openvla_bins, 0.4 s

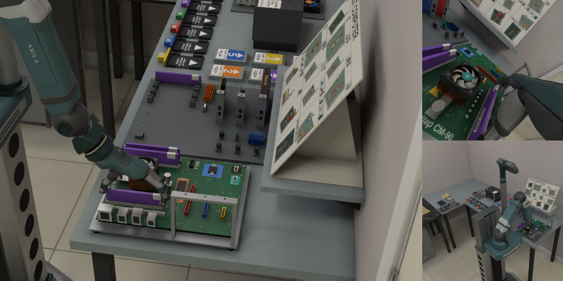R -169 123 1474, 1 79 62, 98 12 -16, 96, tips 16 -25 116, 22 121 115, 4 113 119. Base. Camera 1040, 2 -80 -60

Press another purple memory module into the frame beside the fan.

128 135 133 128 128 128 255 128 134 130 128 133 126 128 128 128 128 128 128
